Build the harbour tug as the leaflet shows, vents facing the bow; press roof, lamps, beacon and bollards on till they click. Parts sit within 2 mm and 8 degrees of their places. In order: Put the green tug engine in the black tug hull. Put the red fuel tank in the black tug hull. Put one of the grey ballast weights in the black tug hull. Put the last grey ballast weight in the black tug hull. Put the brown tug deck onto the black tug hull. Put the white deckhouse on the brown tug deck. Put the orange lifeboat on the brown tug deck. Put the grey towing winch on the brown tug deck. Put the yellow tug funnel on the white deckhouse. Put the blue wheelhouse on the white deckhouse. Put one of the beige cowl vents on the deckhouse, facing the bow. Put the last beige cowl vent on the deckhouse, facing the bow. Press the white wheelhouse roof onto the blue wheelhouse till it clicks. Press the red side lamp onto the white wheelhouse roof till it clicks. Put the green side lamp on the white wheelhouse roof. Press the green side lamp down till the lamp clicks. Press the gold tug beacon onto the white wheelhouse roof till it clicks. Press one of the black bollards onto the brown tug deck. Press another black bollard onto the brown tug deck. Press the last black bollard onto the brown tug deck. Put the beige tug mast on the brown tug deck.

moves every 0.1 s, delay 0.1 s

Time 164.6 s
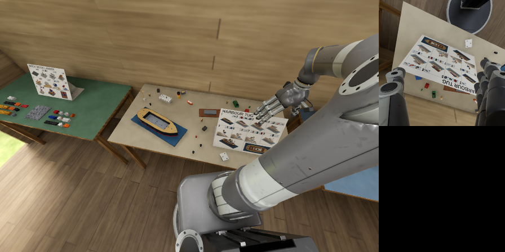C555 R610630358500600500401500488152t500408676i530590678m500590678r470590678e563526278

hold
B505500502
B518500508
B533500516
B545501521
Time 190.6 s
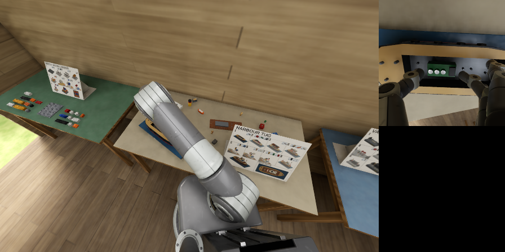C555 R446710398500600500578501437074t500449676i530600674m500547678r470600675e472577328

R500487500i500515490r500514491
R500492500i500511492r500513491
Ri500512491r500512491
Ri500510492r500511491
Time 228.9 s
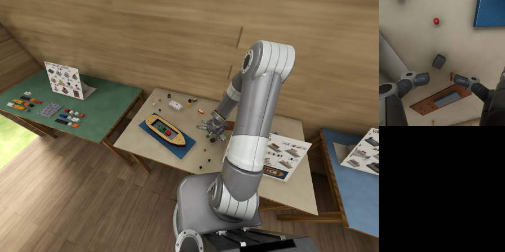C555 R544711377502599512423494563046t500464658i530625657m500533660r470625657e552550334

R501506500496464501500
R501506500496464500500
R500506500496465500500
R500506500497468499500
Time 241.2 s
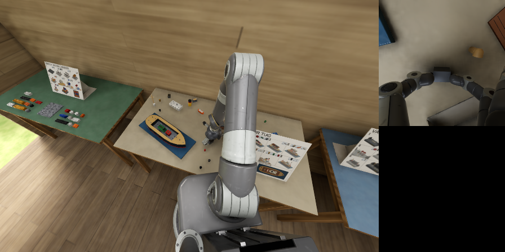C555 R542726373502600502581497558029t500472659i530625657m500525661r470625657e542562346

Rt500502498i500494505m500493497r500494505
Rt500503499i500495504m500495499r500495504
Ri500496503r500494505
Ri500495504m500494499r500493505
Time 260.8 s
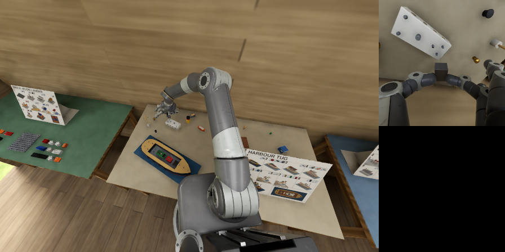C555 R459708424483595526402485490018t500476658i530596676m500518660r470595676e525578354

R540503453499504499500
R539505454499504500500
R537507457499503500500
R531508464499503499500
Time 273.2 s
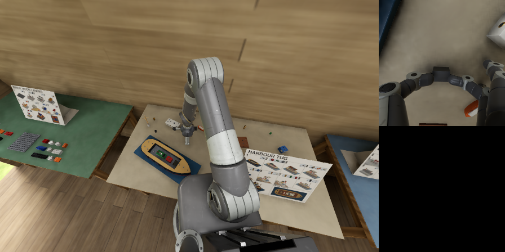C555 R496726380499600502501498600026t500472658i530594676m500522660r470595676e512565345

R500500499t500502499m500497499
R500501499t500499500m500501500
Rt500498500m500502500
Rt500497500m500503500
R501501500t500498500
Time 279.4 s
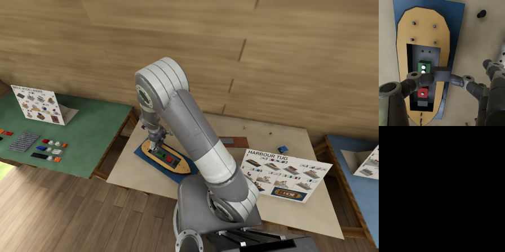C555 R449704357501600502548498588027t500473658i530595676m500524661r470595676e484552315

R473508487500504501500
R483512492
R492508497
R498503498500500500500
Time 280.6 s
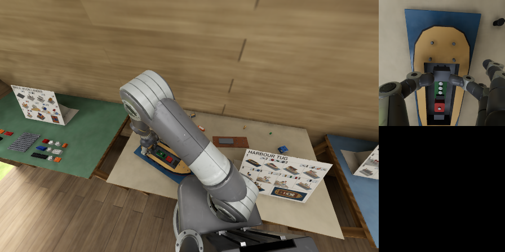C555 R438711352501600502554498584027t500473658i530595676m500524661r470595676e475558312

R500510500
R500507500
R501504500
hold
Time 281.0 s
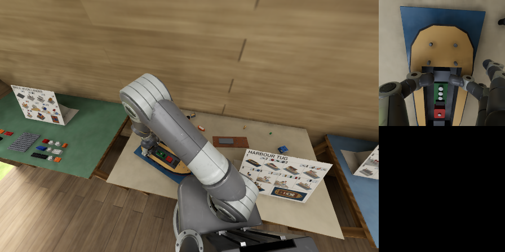C555 R438715352501600502554498584027t500473658i530595676m500524661r470595676e473561314

hold
hold
R500501500t500503498m500495498
Rt500499500m500499500
Rt500498500m500501500
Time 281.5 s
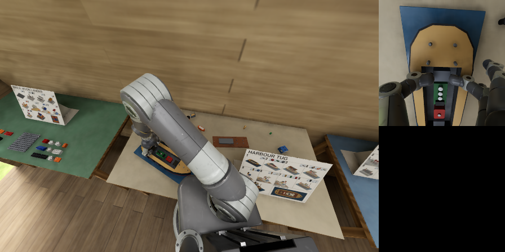C555 R438715352501600502554498584027t500473658i530595676m500524661r470595676e473561314

Rt500497500m500503500
Rt500495501m500505500
R500500499
R500497499
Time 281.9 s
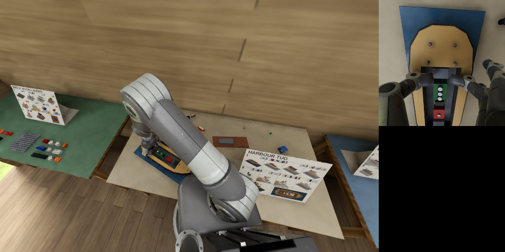C555 R438715352501600502554498584031t500472657i530595676m500526661r470595676e473561314

R500494499t500496501
R500490500t500499500i500507497r500507497
R500486500i500518490r500517491
R500484501t500501499i500520489m500500499r500517490
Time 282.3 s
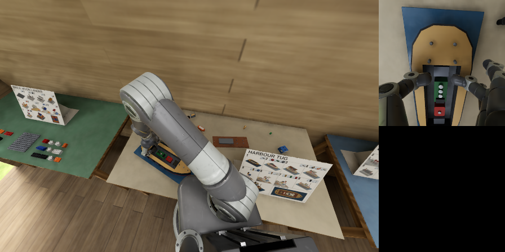C555 R438713351501600502554498584037t500468658i530596676m500529661r470597676e474560313

R500484501t500501500i500518488r500513491
R500486500t500501500i500514490r500509493
R501488500i500509492r500512491
R501493500i500506495r500510492
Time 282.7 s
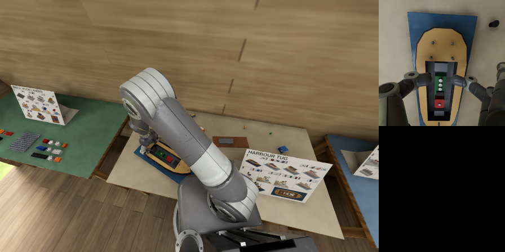C555 R438706352501600502554498584036t500469658i530618663m500528660r470615665e476555310

Ri500503497
hold
hold
hold
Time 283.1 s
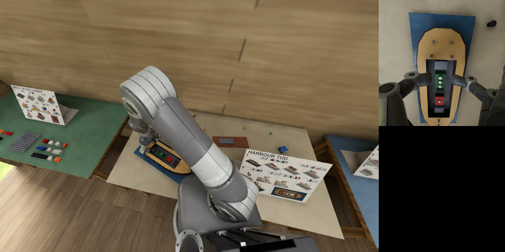C555 R438704352501600502554498584036t500469658i530624657m500528660r470624658e477554310

Rt500493507m500507507
Rt500475518m500526517
Rt500452520m500548519
Rt500450512m500552510
hold
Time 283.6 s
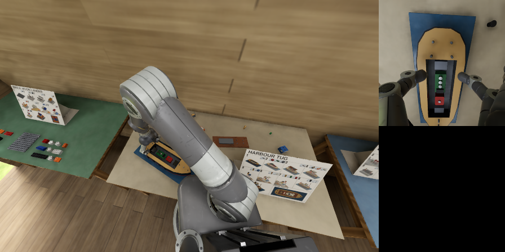C555 R438704352501600502554498584082t500447675i530624657m500553677r470624657e477554310

Rt500482498m500518498
Rt500490497m500506499
hold
R501499500t500501499m500495500
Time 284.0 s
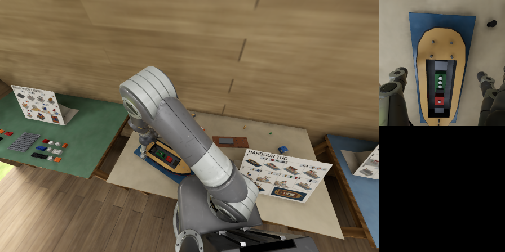C555 R438704352501600502554498584152t500411677i530624657m500591678r470624657e477554310

R506496501t500510499m500488500
R513492502t500511500m500489500
R525492504500499500500t500510499m500489499
R537494506500497500500t500508499m500489499
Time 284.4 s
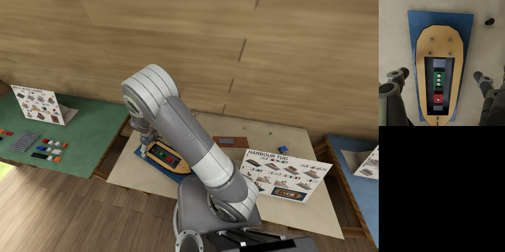C555 R441702352501600502554498584139t500417676i530624657m500580679r470624657e479552310

R550497508500496500500t500507500m500489500
R559499510499495500500t500506500m500488500
R563501510499494500500t500507500m500487500
R563503510500493500500t500507500m500488500
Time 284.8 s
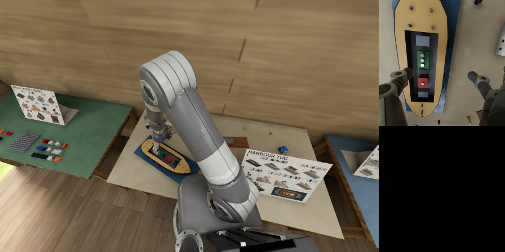C555 R462701356501600502549498587118t500426676i530624657m500567678r470624657e491547314

R562504510500492500500t500508499m500488500
R562505509499491500500t500508499m500488500
R563505510499491500500t500509500m500488500
R563506510499491500500t500509500m500488500
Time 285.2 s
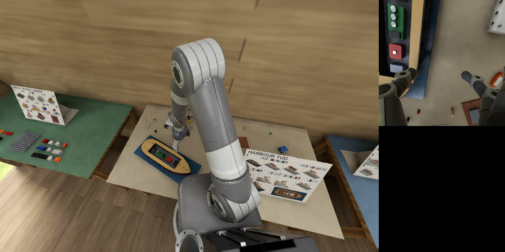C555 R489703360500600502537498593094t500434676i530624657m500552678r470624657e507544322

R563506510500491500500t500510500m500495500e544502516
R562506510500491500500t500510500m500495500e545503514
R562507510499492499500t500510500m500497500e545505512
R562507510499492499500t500511500e545507510
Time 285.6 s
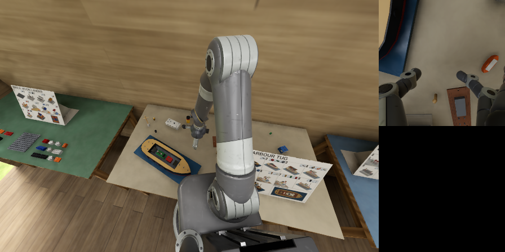C555 R517705364499600501523499597075t500444676i530624657m500543678r470624657e527544329

R562508509500492500500t500511500e545508508
R563509510500492500500t500504500i500499502m500490499r500499501e545509506
R563510510500493500500t500502500i500501500m500499500r500500499
R562511510500494500500t500504499i500500501m500495499r500500499
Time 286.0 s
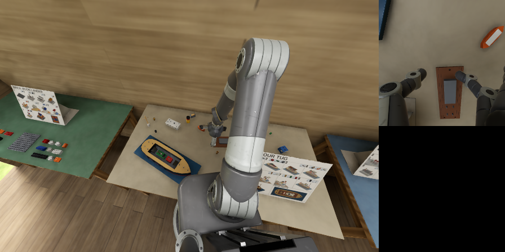C555 R545709369500600500510500599060t500455676i530624657m500539678r470624657e547548333

R558512509500496499500t500504500i500500499m500504501r500501499
R551513508500497499500t500503500m500503500
R537515506i500501499
R524514503m500502500
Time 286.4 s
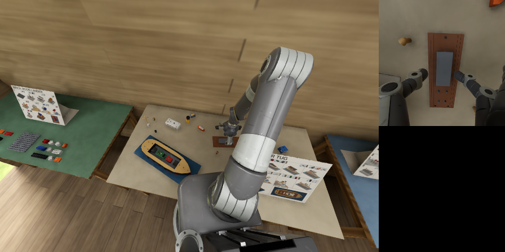C555 R570714373499600500503501600056t500458676i530623657m500538678r470625656e566555334

R511509502
hold
R500499500
R500499500
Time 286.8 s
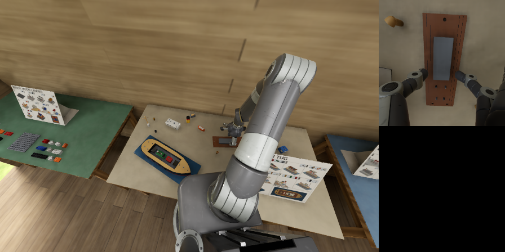C555 R576719374500600500502500600057t500458676i530625657m500539678r470625657e570559335

hold
hold
R500504500
R500508500
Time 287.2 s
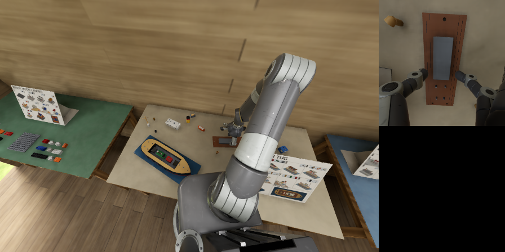C555 R577719374500600500503500600057t500458676i530625657m500539678r470625657e570559335

R500509501
R500509501
R500508500
R500507500
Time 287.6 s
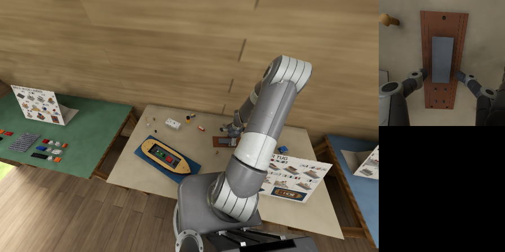C555 R577722374500600500502500600057t500458676i530625657m500539678r470625657e570562337

R500505500
R500503499
hold
hold
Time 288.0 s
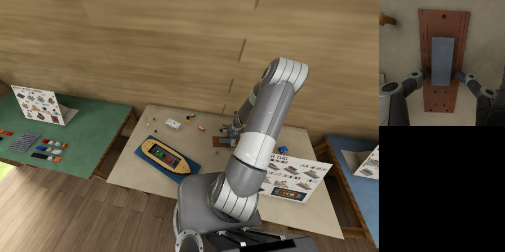C555 R577725374500600500503500600057t500458676i530625657m500539678r470625657e571563339

hold
Rt500508500m500492500
R500500500t500512500m500488500
Rt500512500m500488500
Rt500503499m500496499
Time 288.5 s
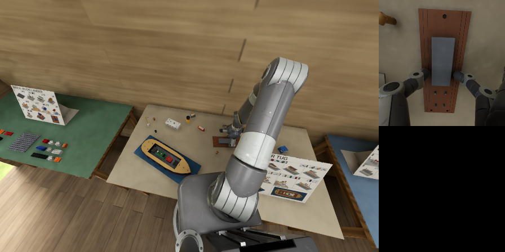C555 R577725374500600500503500600047t500463676i530625657m500534678r470625657e571563339

Rt500509498i500495504m500486496r500495504
Rt500517494i500493506m500474490r500493506
Rt500522493i500493506m500467487r500493506
Ri500492506m500469488r500492506
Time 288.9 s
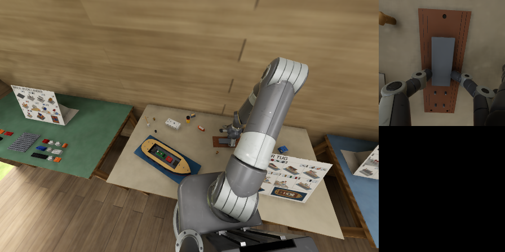C555 R577725374500600500503500600038t500467676i530621660m500529678r470621660e571564339

Rt500522493i500492506m500468488r500492506
Ri500492506r500492506
Ri500492505r500492505
Ri500492505m500468487r500492505
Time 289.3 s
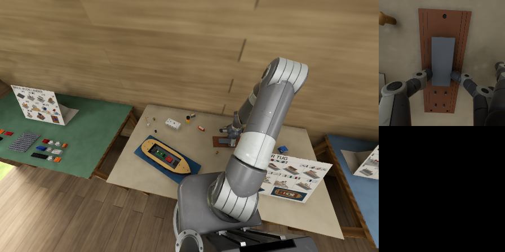C555 R577725374500600500503500600037t500468675i530612667m500529677r470612667e571564339

Ri500492505r500492505
Ri500492505r500492505
R500497500i500492504
R500494500
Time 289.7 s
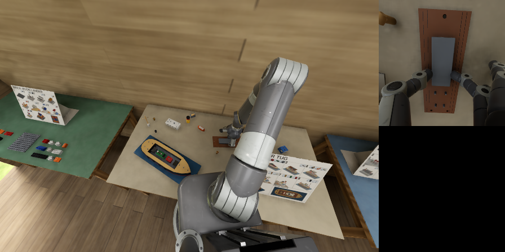C555 R577725374500600500503500600037t500468675i530603673m500529677r470603673e571564339

R500489500
R500486500i500497501
R500484500
R500485500
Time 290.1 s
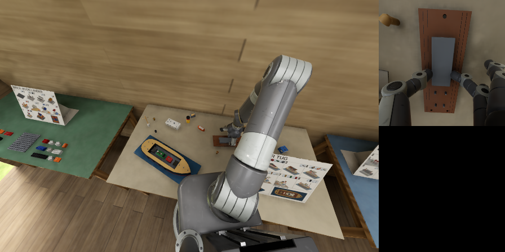C555 R577721374500600500503500600037t500468675i530597675m500529677r470599675e570560336

R500486500
R500489499
R500493500
hold
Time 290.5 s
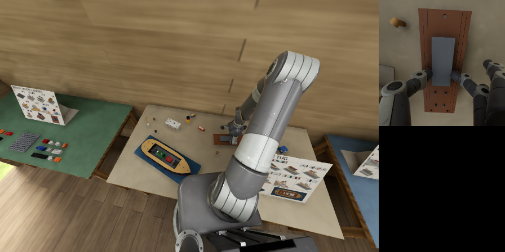C555 R577715374500600500503500600037t500468675i530595676m500529677r470599675e570556333

hold
hold
hold
R496494498
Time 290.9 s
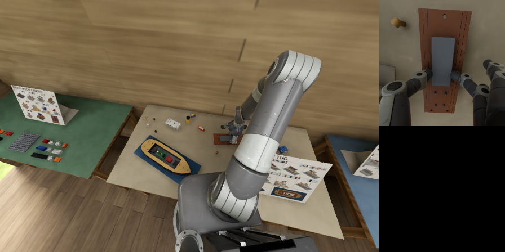C555 R577714374500600500503500600037t500468675i530595676m500529677r470599675e569556333

R490489497500499500500
R480487494500495500500
R471487491500490500500
R464488489500484500500
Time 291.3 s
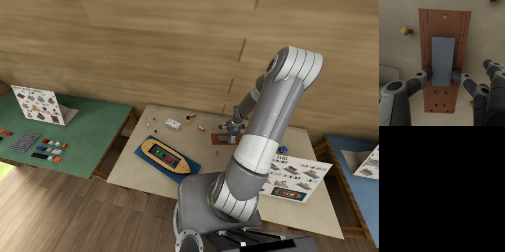C555 R570710372500600500497500600037t500468675i530595676m500529677r470599675e566552331

R459489488500479500500
R458491487500475500500
R459492487500473500500
R460493488500472501500
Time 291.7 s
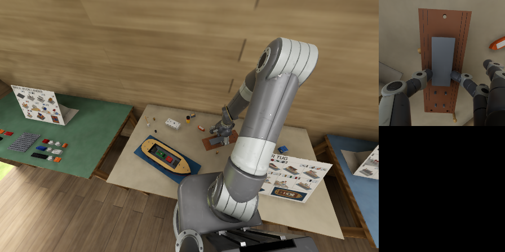C555 R553706366500600500464500593037t500468675i530595676m500529677r470599675e557546328

R462494488499472500500
R463495488499471500500
R463495489500471500500
R464495489500471501500
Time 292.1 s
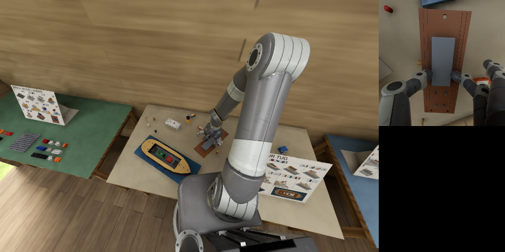C555 R536703361500600500427500569037t500468675i530595676m500529677r470599675e550543326

R465495488499470501500
R465495489500470500500e491498499
R465496489500470500500e490499500
R465496489500470500500
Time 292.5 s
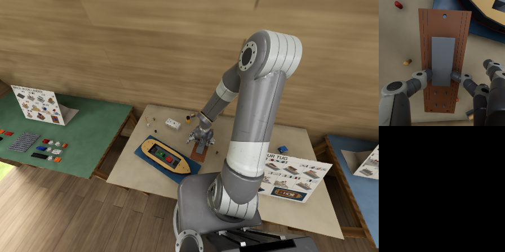C555 R520701356500600500404500529037t500468675i530595676m500529677r470599675e544541325

R465496489500471501500
R464496489500471501500
R464497489500470500500
R463497488500471500500
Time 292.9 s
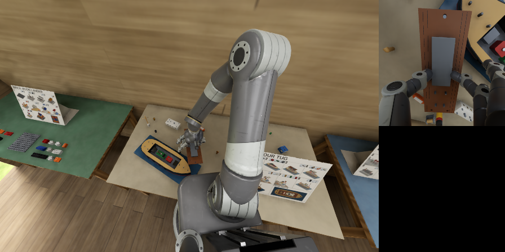C555 R504700351500600500401500483037t500468675i530595676m500529677r470599675e538541325

R462497488499472500500
R461497488500472501500
R460498488500473501500
R457498486500474500500
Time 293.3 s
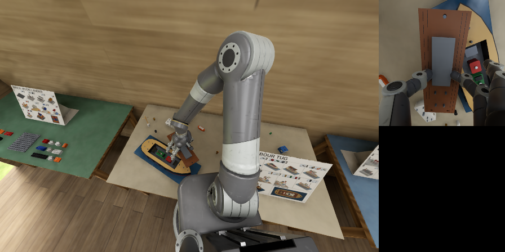C555 R487699346500600500419500442037t500468675i530595676m500529677r470599675e532543327

R455499486500476500500
R456501486500480501500
R459503487500485501500
R468507490500492500500
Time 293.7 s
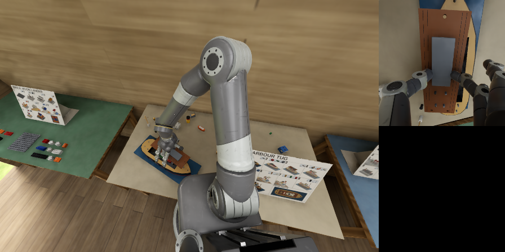C555 R468699340500600500443500418037t500468675i530595676m500529677r470599675e522546330

R479510493500498500500
R489506496
R497501499
hold
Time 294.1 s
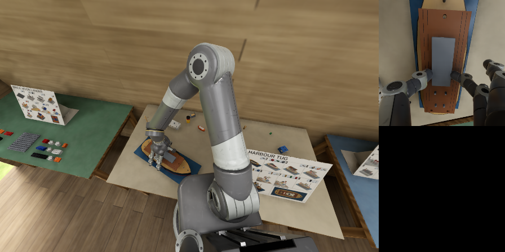C555 R460702337500600500446500416037t500468675i530595676m500529677r470599675e514551332

hold
hold
hold
R501499500
hold
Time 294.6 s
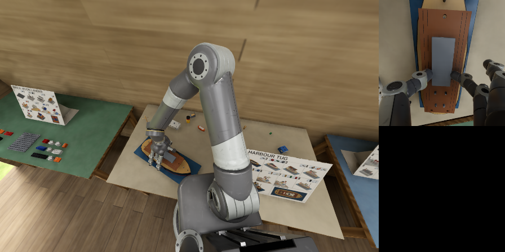C555 R460702337500600500446500416037t500468675i530595676m500529677r470599675e514550333

R501499500500499500500
hold
hold
hold
